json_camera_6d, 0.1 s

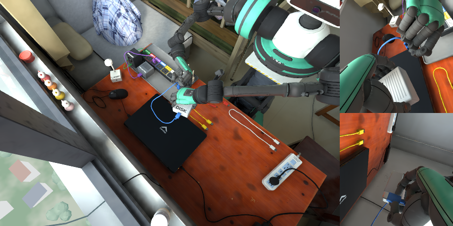R 38 -116 799, -43 90 7, 86 44 -25, 5, tips 18 33 107, 19 60 108, 6 45 63, -10 43 55, -22 42 51. L 72 -43 764, 3 43 90, 87 43 -24, 69, tips 16 -10 125, 21 -93 125, 4 -94 125, -12 -94 121, -28 -89 109. Base. Camera 878, -3 -41 -91
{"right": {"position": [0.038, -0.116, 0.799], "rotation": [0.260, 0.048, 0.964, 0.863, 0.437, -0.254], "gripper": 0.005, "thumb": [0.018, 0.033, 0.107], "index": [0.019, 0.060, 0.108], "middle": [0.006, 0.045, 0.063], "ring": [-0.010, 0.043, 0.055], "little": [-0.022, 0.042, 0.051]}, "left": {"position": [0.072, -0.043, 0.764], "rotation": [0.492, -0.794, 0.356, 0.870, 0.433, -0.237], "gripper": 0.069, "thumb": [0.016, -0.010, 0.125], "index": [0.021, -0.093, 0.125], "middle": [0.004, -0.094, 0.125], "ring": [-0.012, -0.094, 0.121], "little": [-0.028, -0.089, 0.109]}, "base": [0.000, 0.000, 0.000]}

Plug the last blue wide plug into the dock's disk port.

{"right": {"position": [0.038, -0.116, 0.799], "rotation": [0.260, 0.048, 0.964, 0.863, 0.437, -0.254], "gripper": 0.000, "thumb": [0.018, 0.040, 0.104], "index": [0.020, 0.051, 0.104], "middle": [0.006, 0.045, 0.063], "ring": [-0.010, 0.043, 0.055], "little": [-0.021, 0.042, 0.051]}, "left": {"position": [0.071, -0.044, 0.764], "rotation": [0.492, -0.793, 0.358, 0.870, 0.433, -0.237], "gripper": 0.054, "thumb": [0.020, -0.069, 0.101], "index": [0.020, -0.057, 0.121], "middle": [0.004, -0.074, 0.123], "ring": [-0.012, -0.085, 0.122], "little": [-0.028, -0.089, 0.109]}, "base": [-0.003, -0.046, -0.097]}
